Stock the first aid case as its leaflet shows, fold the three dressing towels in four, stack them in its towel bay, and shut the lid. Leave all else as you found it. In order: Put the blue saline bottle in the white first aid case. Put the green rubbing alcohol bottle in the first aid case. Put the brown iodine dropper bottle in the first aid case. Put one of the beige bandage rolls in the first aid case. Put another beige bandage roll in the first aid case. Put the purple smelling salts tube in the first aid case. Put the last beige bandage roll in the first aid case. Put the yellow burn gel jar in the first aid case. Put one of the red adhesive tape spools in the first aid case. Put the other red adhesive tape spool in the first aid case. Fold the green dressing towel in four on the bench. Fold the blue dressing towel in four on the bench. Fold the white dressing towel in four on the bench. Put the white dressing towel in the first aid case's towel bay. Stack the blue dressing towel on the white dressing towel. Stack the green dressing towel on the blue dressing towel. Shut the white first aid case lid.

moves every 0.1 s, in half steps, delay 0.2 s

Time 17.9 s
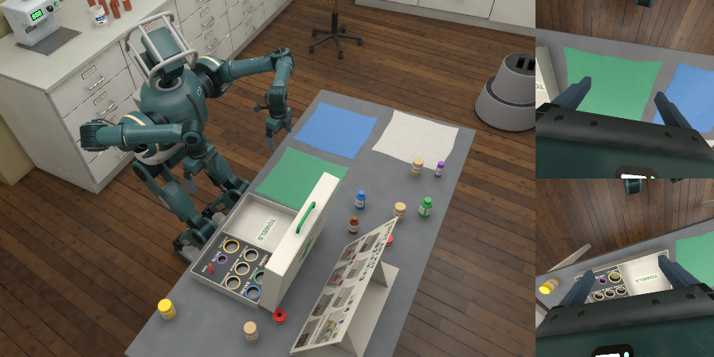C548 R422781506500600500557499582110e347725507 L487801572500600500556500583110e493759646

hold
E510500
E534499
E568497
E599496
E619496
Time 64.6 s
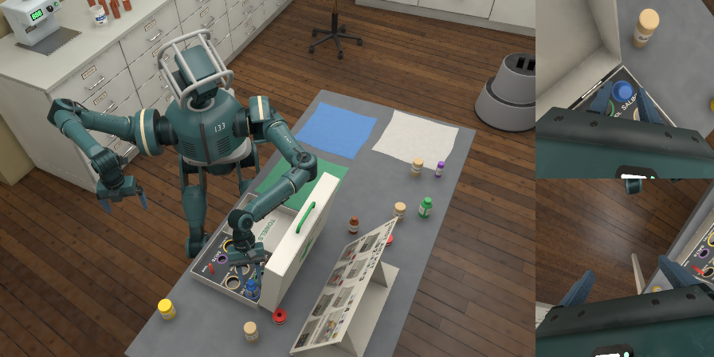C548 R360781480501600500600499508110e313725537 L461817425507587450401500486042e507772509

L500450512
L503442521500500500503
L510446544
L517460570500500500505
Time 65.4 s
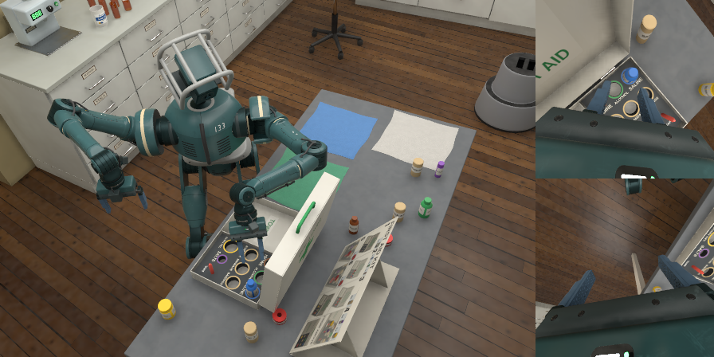C548 R360781480501600500600499508110e313725537 L465800443507586450401500486050e521765518

L530490593e552492552
L537490595
L542490591
L546494587502498501500
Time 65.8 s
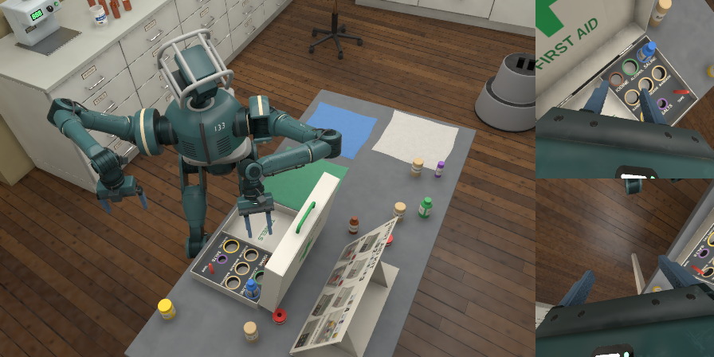C548 R360781480501600500600499508110e313725537 L470798462508586450401500486053e530763527

L553496584502494501500
L560498581503494499500
L566500578501494498500
L569500573500492500500
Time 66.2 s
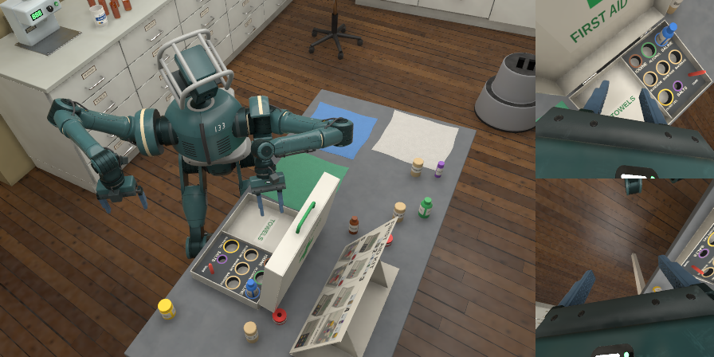C548 R360781480501600500600499508110e313725537 L482795483508586450401500483053e544766546

L574500566502492501500
L580502561503492499500
L585502552501490498500
L591502547500486500500
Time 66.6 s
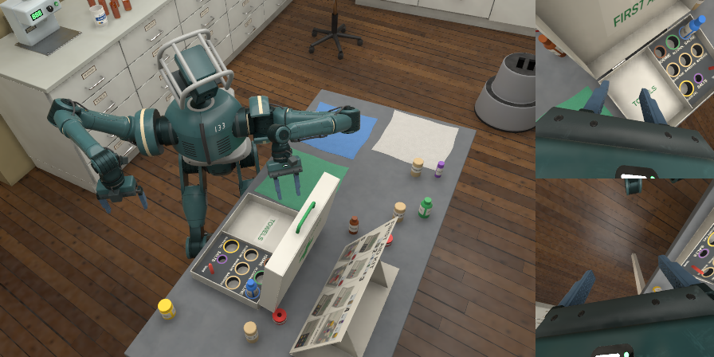C548 R360781480501600500600499508110e313725537 L498795499511586451402500478053e551772569

L596500536502482501500
L598500525503480499500
L599500516501480498500e490524556
L602500511500478500500e489520543
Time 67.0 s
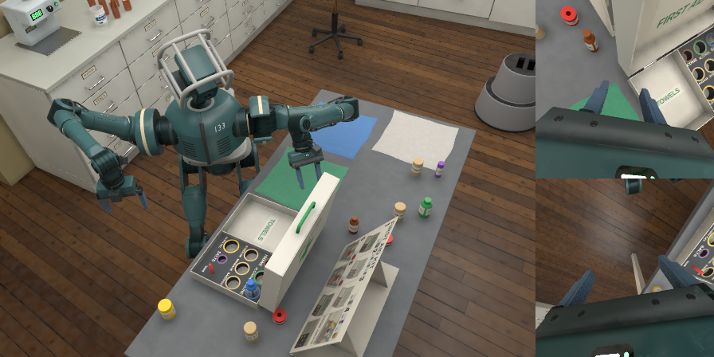C548 R360781480501600500600499508110e313725537 L518795508516587453406499467053e551778590

L600500507500480500500e492514535
L601500505500480500500e493510529
L601502505501480498500e495508518
L602500504501478498500e498504511
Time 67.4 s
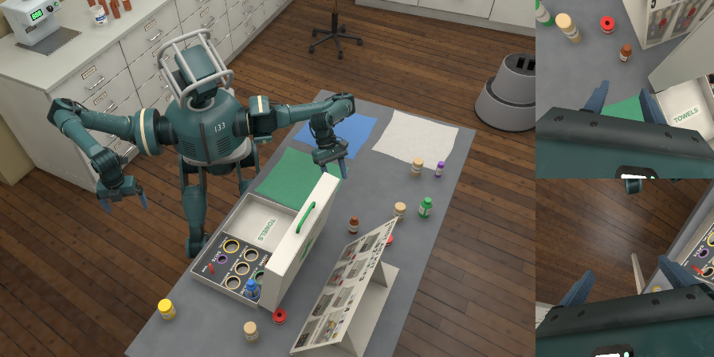C548 R360781480501600500600499508110e313725537 L540795510523587456412500453053e549782599

L600502500498478499500e499500502
L601504498498480499500
L600508493500480500500
L600510488500480500500
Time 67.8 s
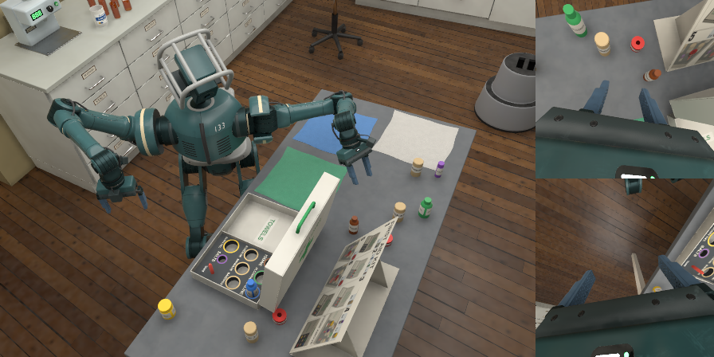C548 R360781480501600500600499508110e313725537 L560796511529587460419500441053e549782600

L596514483499482497500
L595518478499482497500
L594520472500482500500
L590522470500484500500
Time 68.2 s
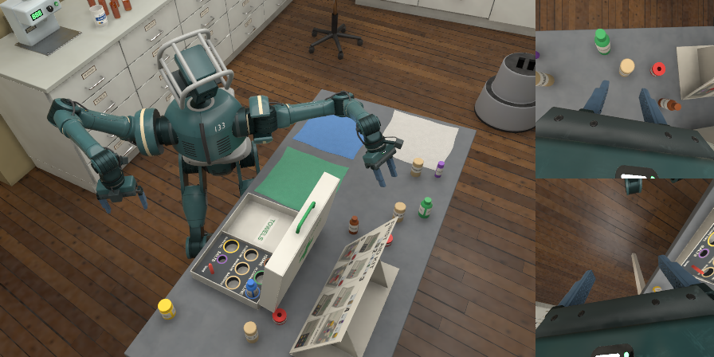C548 R360781480501600500600499508110e313725537 L583798509535587465429500430053e550780596

L586522470498484499500
L583520470499484497500
L566516476499488497500
L546512480498490499500
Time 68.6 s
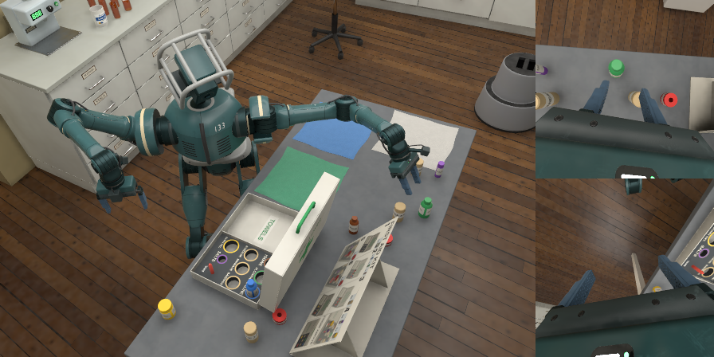C548 R360781480501600500600499508110e313725537 L606804503539587470440500420053e552777582

L525506487
hold
hold
hold
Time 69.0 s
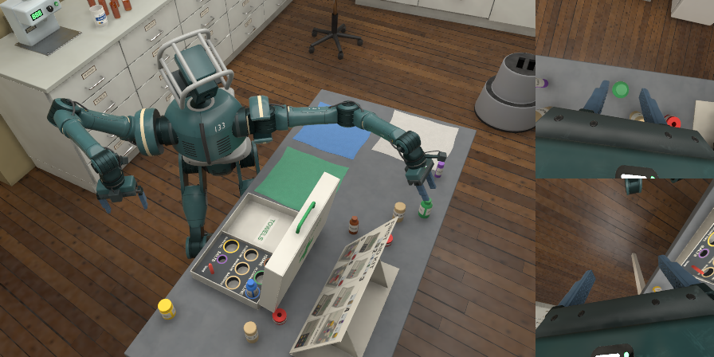C548 R360781480501600500600499508110e313725537 L614806500541587472444500417053e552776577

L501508498
L503516499
L502524501
L501530498
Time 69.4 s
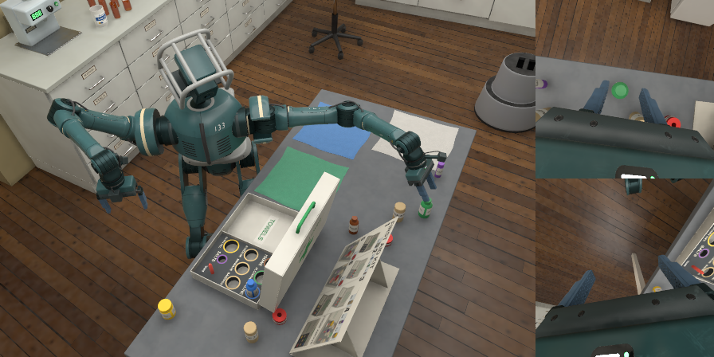C548 R360781480501600500600499508110e313725537 L614807500541587472444500417053e552776577

L503532499
L503532499
L502526501
L500518500
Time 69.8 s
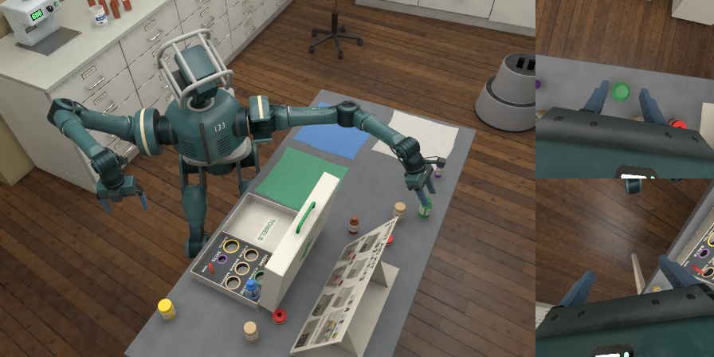C548 R360781480501600500600499508110e313725537 L615814500542587472444500417053e552777578

L500510500
hold
hold
L500500500500500500495
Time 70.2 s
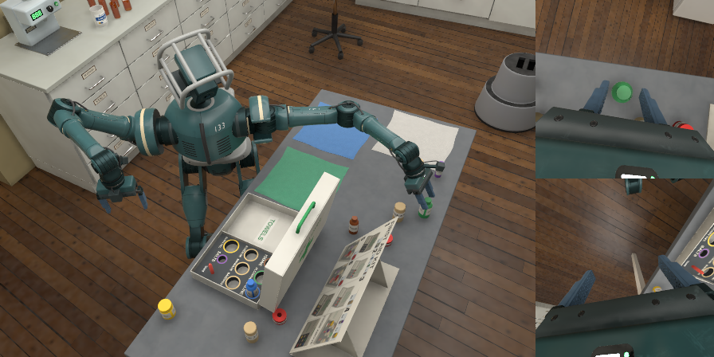C548 R360781480501600500600499508110e313725537 L615817500541587472444500417053e552777578

hold
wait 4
L500500500500500500495
hold
L500500500500500500495
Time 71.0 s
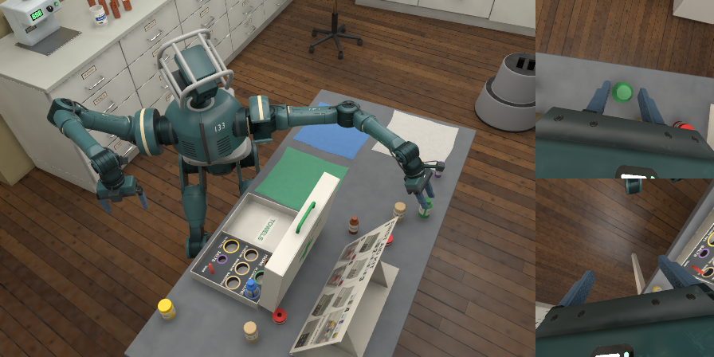C548 R360781480501600500600499508110e313725537 L615817500541587472444500417048e552777578

hold
L500500500500500500495
hold
L500500500500500500495
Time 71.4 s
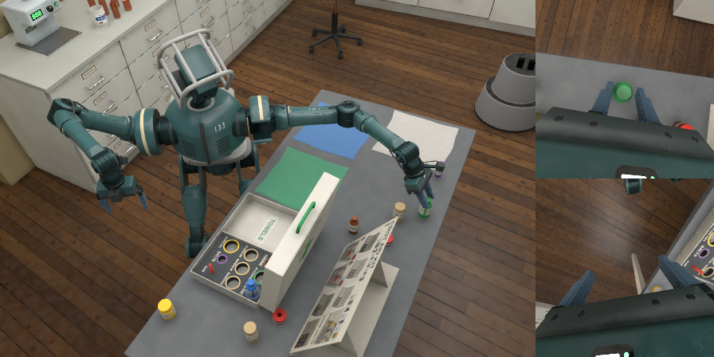C548 R360781480501600500600499508110e313725537 L615817500541587472444500417038e552777578

hold
L500500500500500500495
hold
L500500500500500500495
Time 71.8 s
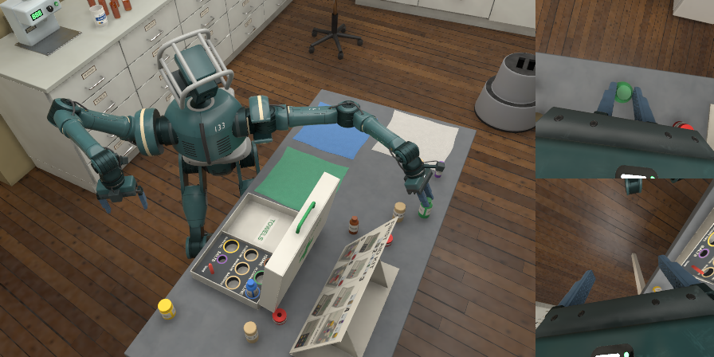C548 R360781480501600500600499508110e313725537 L615817500541587472444500417025e552777578

hold
hold
hold
L500484500500500500505
L499466502
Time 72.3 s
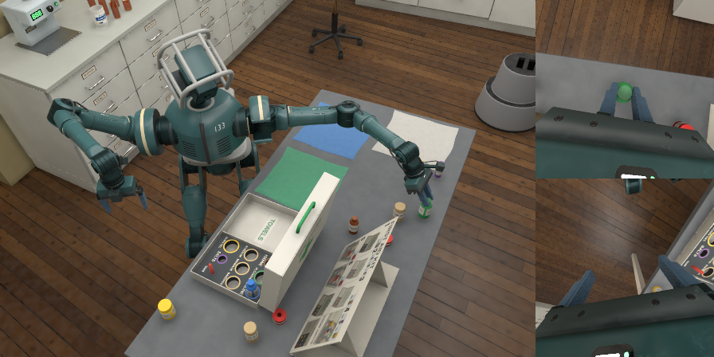C548 R360781480501600500600499508110e313725537 L615817500541587472444500417024e552777578

L496446502
L491436503
L473434509500504500500
L450440515500510500500
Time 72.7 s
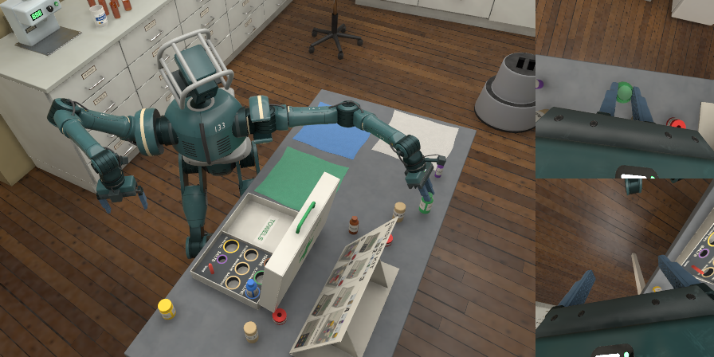C548 R360781480501600500600499508110e313725537 L614807501541587472444500417024e552776577

L427458525500514500500
L411476528500516500500e498516558
Re500506500 L403484528500518500500e494522553
L400486526502518501500
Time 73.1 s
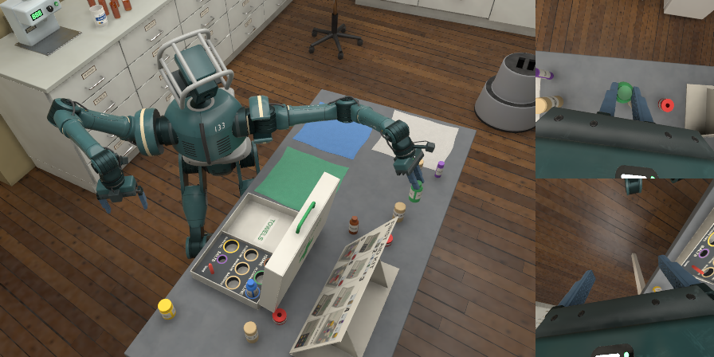C548 R360781480501600500600499508110e313725537 L599797505539586468437500423024e551778587

L399488523502518501500
L400492519502518501500
L399494513501520503500
L399494509501520503500
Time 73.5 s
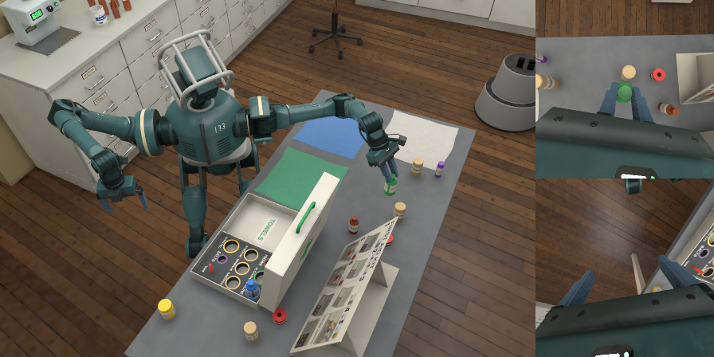C548 R360781480501600500600499508110e313725537 L577794510535586463427501432024e550781596

L395496504500522500500e496510509
L396498500500522500500e500510500
L393500496501522503500
L394504494502520501500
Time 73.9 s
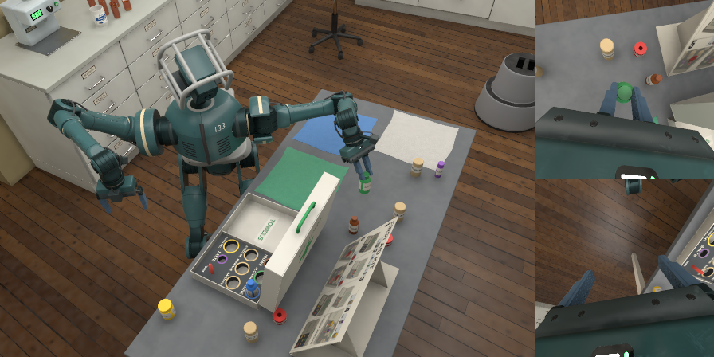C548 R360781480501600500600499508110e313725537 L555792511529586458417501444024e549782599

L394502494502520501500
L396500492501522503500
L395502490499522502500
L397502486500522500500
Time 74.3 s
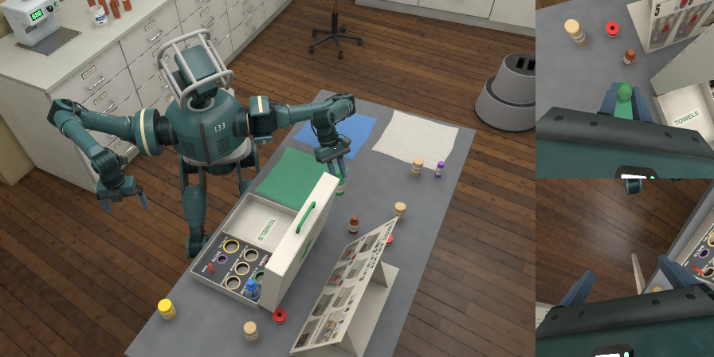C548 R360781480501600500600499508110e313725537 L532793510521587455409500458024e550780594

L396502481502522501500
L399500473502522501500
L405500463499518502500
L409500453499512502500e488458400
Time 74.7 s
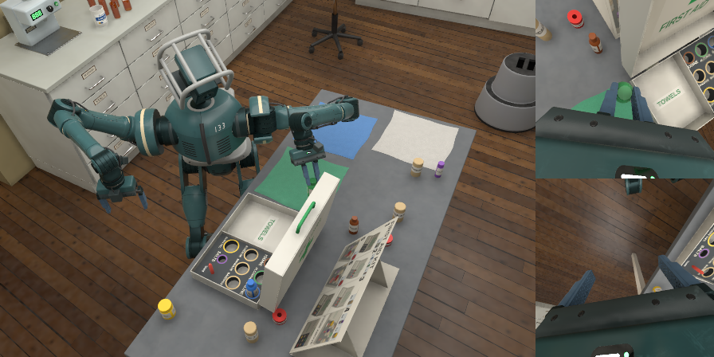C548 R360781480500600500600499508110e313725537 L509793506514587452404501473024e552775579

L415500443500508500500e482456395
L423498434500508500500e471466393
L429502429499508502500e466478402
L435502423499508502500e462482411
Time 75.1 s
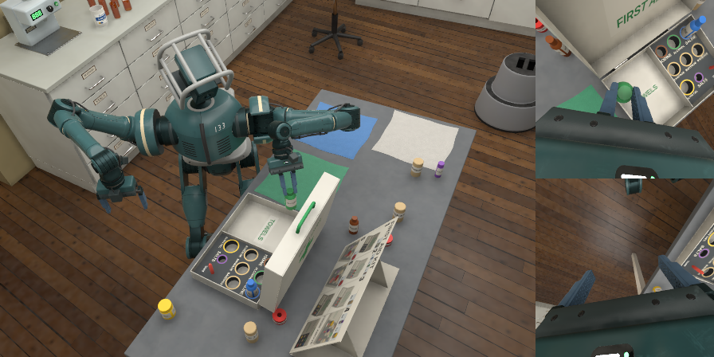C548 R360781480500600500600500508110e313725537 L490793493510587452402501481024e547766556

L443504418500506500500e458484418
L451506414500504500500e455488426
L459508409e457496434
L465510406497502501500e455500440
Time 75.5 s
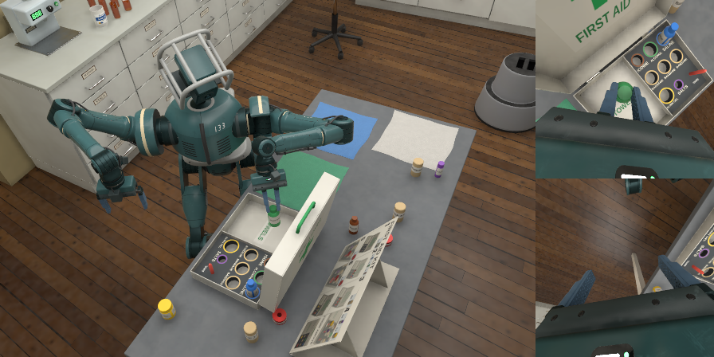C548 R360781480500600500600500508110e313725537 L477794475508587452401501485024e538762537

L473514404e457500449
L479516403e453506448
L482518403e454508454
L485524409
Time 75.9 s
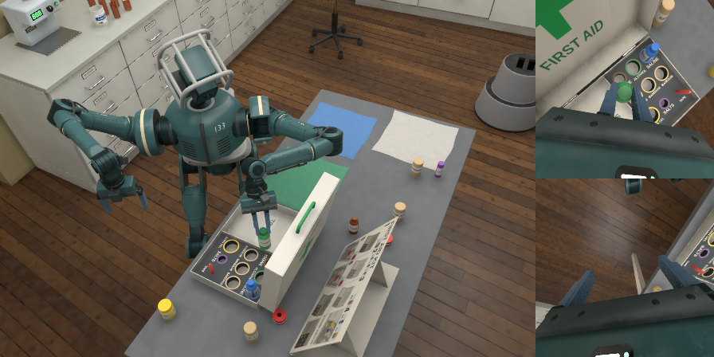C548 R360781480500600500600500508110e313725537 L470797454507587451401500486024e527763524

L492526435
L499528461
L503530481
L504532491
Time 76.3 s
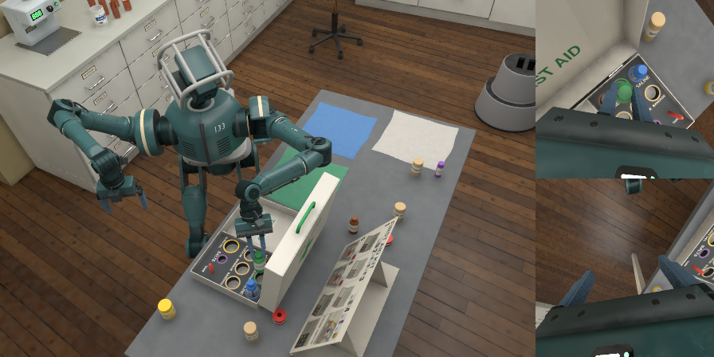C548 R360781480501600500600499508110e313725537 L468803439507587451401500486024e519765517

L502526494
L502518497
L501510498
hold
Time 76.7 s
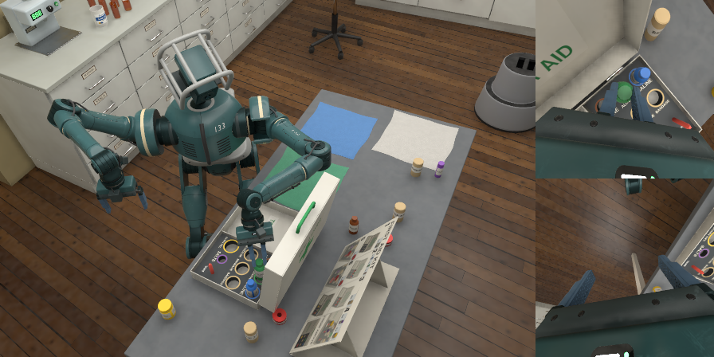C548 R360781480501600500600499508110e313725537 L468809438507586450401500486024e519768516

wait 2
L500502500
L500506500
L499510502
L499510502
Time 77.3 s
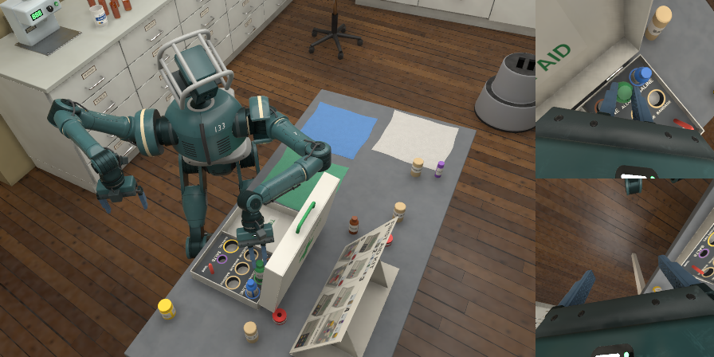C548 R360781480501600500600499508110e313725537 L468810438507586450401500486024e519768516

L500512500
L500514500
L500514500
L500512500
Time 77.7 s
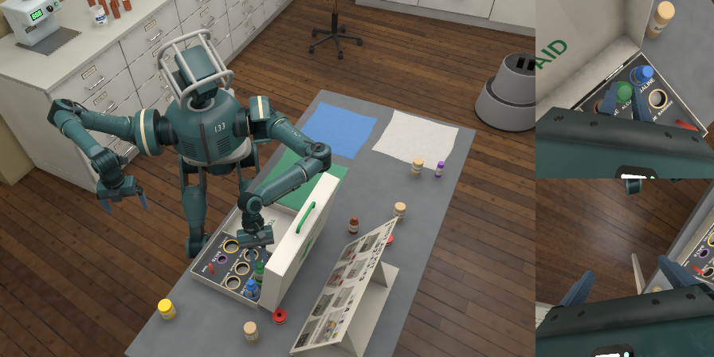C548 R360781480501600500600499508110e313725537 L468813438507586450401500486024e519770516

L500512500
L500512500
L500510500
L500506500
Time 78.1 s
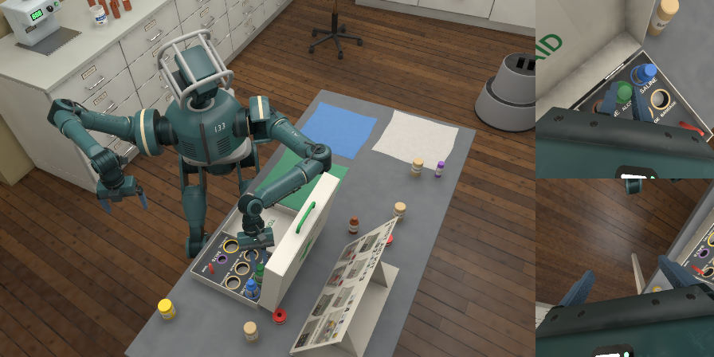C548 R360781480501600500600499508110e313725537 L468816438507586450401500486024e519771516

L500504500
L500504500502500501500
hold
hold
L500502500500500500518
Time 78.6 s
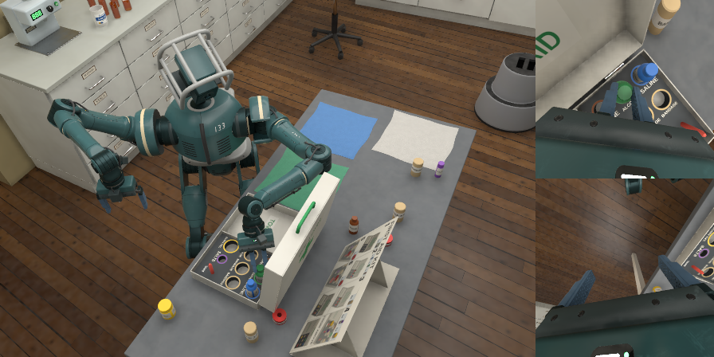C548 R360781480501600500600499508110e313725537 L468816438507586450401500486024e519771516

hold
hold
hold
hold
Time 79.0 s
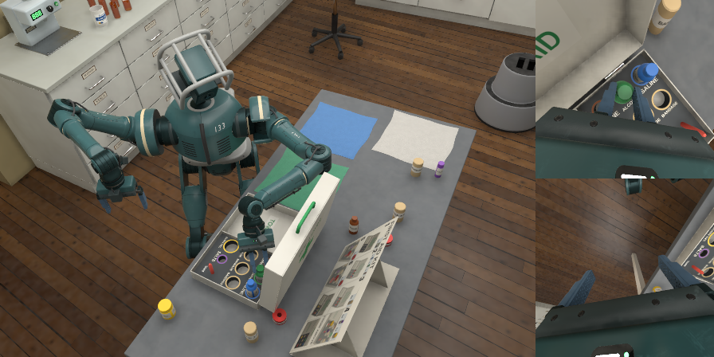C548 R360781480501600500600499508110e313725537 L468817438507587451401500486037e519772516

L501482503
L498464506
L499448513
L503440525
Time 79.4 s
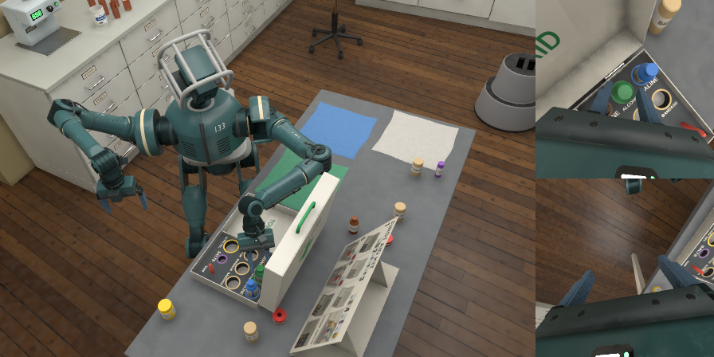C548 R360781480501600500600499508110e313725537 L468814438507587451401500486042e520770516

L510446551
L515458576500500500503
L520470591e548482547
L523480598
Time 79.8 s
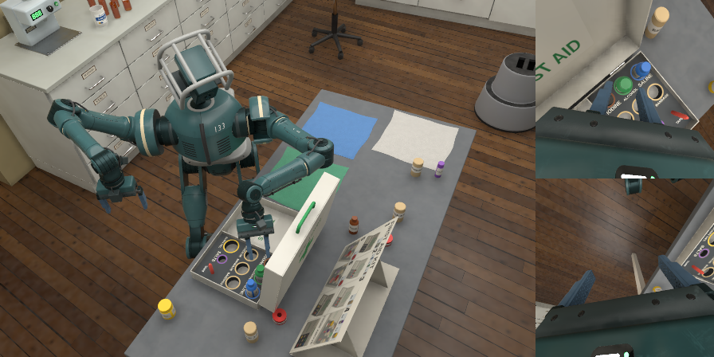C548 R360781480501600500600499508110e313725537 L469802447507587450401500486043e525765521

L526484600
L530486598501500498503
L539488594
L547492590
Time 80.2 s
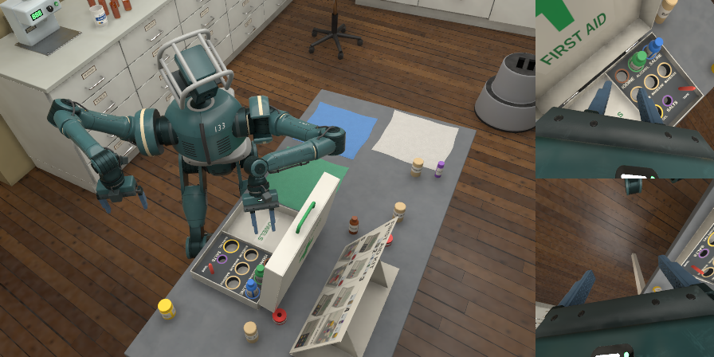C548 R360781480501600500600499508110e313725537 L474797468507586450401500486048e536764534

L555494588
L561498582
L567500577
L574502574
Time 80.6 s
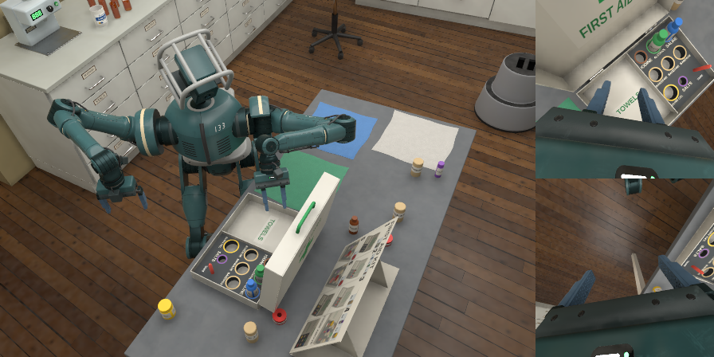C548 R360781480501600500600499508110e313725537 L484795486507586450401500486048e544766547

L580504568
L585504560
L591506547503506499500
L593508536503512499500e485544612
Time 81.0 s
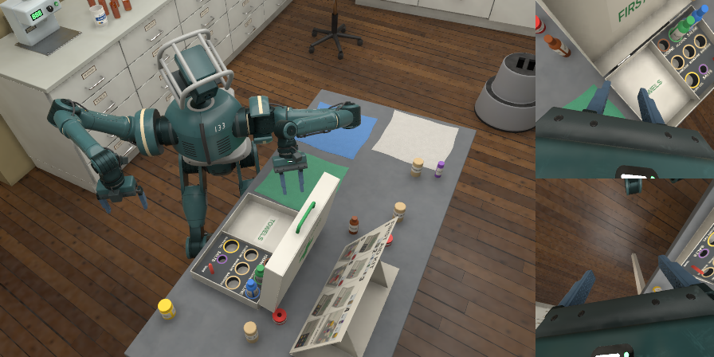C548 R360781480501600500600499508110e313725537 L499796502507586450401500486048e551773573

L597508522500516500500e482542588
L599510509500518500500
L598514492501518498500
L593516477501520498500
